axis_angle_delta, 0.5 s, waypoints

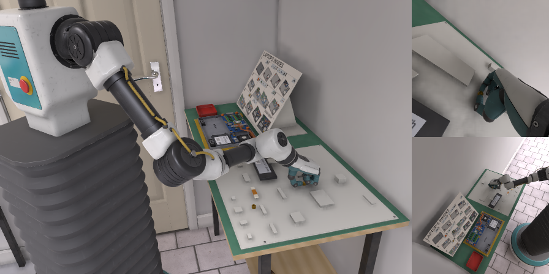R 395 -568 -5, 5 -5 -100, 71 -70 7, 2, tips 17 34 105, 18 58 108, 6 43 69, -10 40 62, -21 40 56. Base. Camera -471 -836 642, 71 53 -46, 57 -82 -7

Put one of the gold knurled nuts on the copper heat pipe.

position: 0.2 1.7 4.6; rotation: 0.02 0.06 1.00 5.9; gripper: 0.1; thumb: 0.0 0.1 0.0; index: 0.0 -0.1 -0.1; middle: 0.0 0.0 0.0; ring: 0.0 0.0 0.0; little: 0.0 0.0 0.0
base: 0.0 0.0 0.0
